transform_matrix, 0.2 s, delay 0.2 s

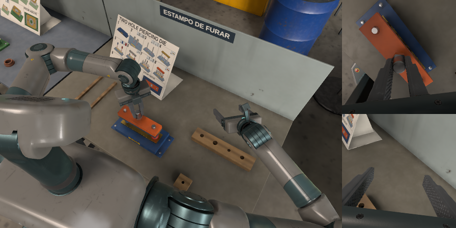R 606 -268 208, 71 42 -57, 51 -86 0, 100. L 481 96 177, 0 0 -100, 72 -69 0, 24. Base. Camera -22 -252 1051, 52 20 -83, 34 -94 -1
right matrix: 0.492 0.511 0.705 0.606 0.289 -0.860 0.421 -0.268 0.821 -0.003 -0.570 0.208; gripper: 0.100
left matrix: 0.694 0.720 0.004 0.481 0.720 -0.694 -0.001 0.096 0.002 0.003 -1.000 0.177; gripper: 0.024
base: 0.000 0.000 0.000

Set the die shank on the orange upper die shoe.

right matrix: 0.491 0.511 0.706 0.606 0.290 -0.860 0.421 -0.268 0.821 -0.002 -0.570 0.208
left matrix: 0.695 0.719 0.004 0.482 0.719 -0.695 -0.001 0.096 0.002 0.004 -1.000 0.168; gripper: 0.011
